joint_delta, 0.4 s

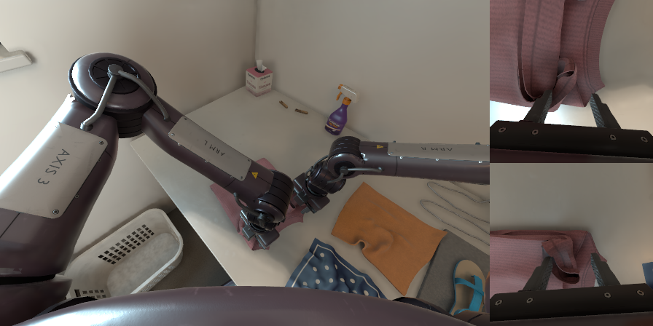R joints 96 53 -119 119 -56 -13 25, 419 -183 45, 15 11 -98, -79 -58 -19, 61. L joints 102 -5 -119 111 -62 -2 150, 312 -32 46, 8 6 -100, -80 -59 -9, 61. Torso joints 708. Base. Head 0 52. Camera 131 -2 632, 62 0 -79, 0 -100 0

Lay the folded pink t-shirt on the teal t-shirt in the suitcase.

R521463505489393572547500 L480533529514531527485500 E500500
